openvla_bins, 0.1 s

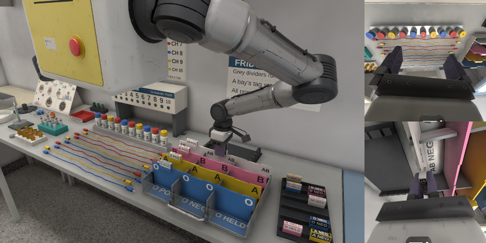R 151 118 941, 1 91 41, -53 35 -77, 12. L -253 -197 1161, 9 90 42, 75 21 -62, 94. Base. Camera 609, -1 -91 -41

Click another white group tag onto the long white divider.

128 128 128 128 128 128 1 128 128 128 128 128 128 255 128 128 128
